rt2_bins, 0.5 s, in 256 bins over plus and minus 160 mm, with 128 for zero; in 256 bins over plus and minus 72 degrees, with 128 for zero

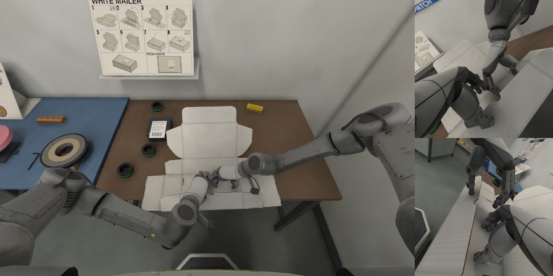R 461 -77 19, 0 1 -100, 23 97 1, 60, tips 12 13 134, 25 89 136, 6 89 135, -11 89 132. L 421 8 71, 32 -10 -94, -90 29 -34, 62, tips 12 -10 134, 25 -88 136, 7 -89 135, -11 -89 131. Base. Head 0 52. Camera 125 1 780, 62 0 -78, 0 -100 0

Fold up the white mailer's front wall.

0 128 128 128 128 128 128 112 128 128 128 128 128 128 128 128 128 128 128 128 131 128 126 128 128 128 150 128 126 127 128 128 128 128 128 128 128 128 128 128 128 128 128 128
